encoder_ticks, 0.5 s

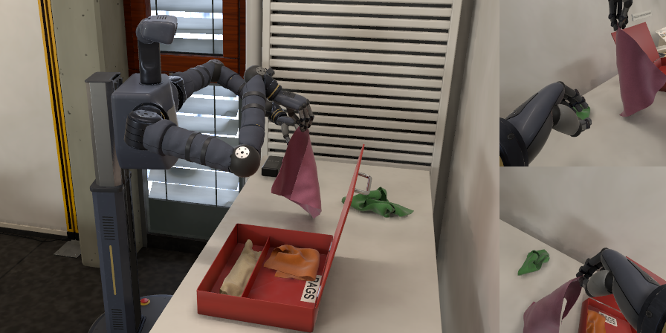R joints 78 21 -51 113 33 -115 72, 555 -73 1158, 27 8 -96, 94 -23 25, 0, tips 13 48 120, 21 55 125, 4 54 124, -13 51 122, -28 52 110. L joints 99 70 -118 112 -1 7 103, 543 182 997, 23 -56 -79, -72 44 -53, 20, tips 15 -29 124, 21 -64 126, 4 -64 125, -12 -65 122, -28 -67 109. Torso joints 682. Base. Camera 482 -1882 1747, -5 92 -38, 100 6 0
2939,2285,1472,3339,2429,738,2867,0,13,48,120,21,55,125,4,54,124,-13,51,122,-28,52,110,3175,2843,710,3317,2035,2129,3223,20,15,-29,124,21,-64,126,4,-64,125,-12,-65,122,-28,-67,109,682,0,0,2048

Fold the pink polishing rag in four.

2960,2290,1467,3333,2458,740,2875,0,17,57,116,20,44,121,4,52,123,-13,51,122,-28,52,110,3183,2842,705,3318,2035,2129,3226,20,15,-29,124,21,-65,125,4,-64,125,-13,-65,121,-28,-67,109,681,0,0,2048
